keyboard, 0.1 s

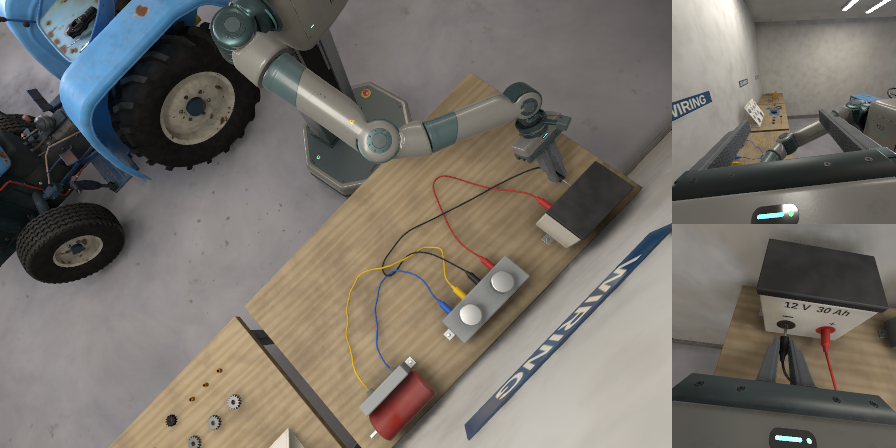R 323 1124 385, 44 78 -45, -72 0 -69, 16. L 133 609 650, -74 7 -67, -67 -10 74, 128. Base. Camera 1181, -24 94 24, 97 24 0

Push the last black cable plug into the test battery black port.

R> d5 s5 x16
